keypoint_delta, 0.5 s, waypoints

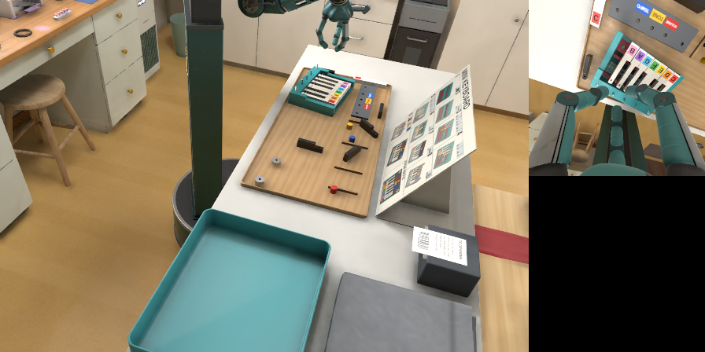R 274 622 1417, 2 100 3, -44 3 -90, 30, tips 0 -23 153, 20 12 153, -20 12 153. Base. Camera 1575, 5 65 76, 100 -7 0

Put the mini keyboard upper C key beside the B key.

R499505519542494499608477466t500493500i506503500m494503500 B500500500
